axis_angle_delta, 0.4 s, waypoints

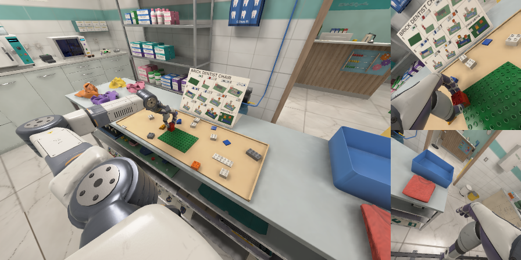R 351 -486 307, 0 0 -100, 100 0 0, 96, tips 15 -12 123, 21 106 124, 4 106 125, -13 107 122, -28 104 102. L 374 639 60, 0 1 -100, -95 -31 0, 26, tips 16 -27 124, 23 -67 126, 7 -67 125, -10 -43 56, -22 -41 51. Base. Head 52 39. Camera 103 67 517, 48 61 -63, 78 -62 0

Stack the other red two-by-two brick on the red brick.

right position: 0.0 0.0 0.0
left position: -0.1 0.2 -0.3; rotation: 0.15 -0.14 -0.98 1.1; gripper: 1.1; thumb: 0.3 -3.0 -1.1; index: -0.2 1.7 -0.5; middle: -0.1 1.5 -0.6; ring: 0.0 0.1 0.0; little: 0.0 0.0 0.0
base: 0.0 0.0 0.0
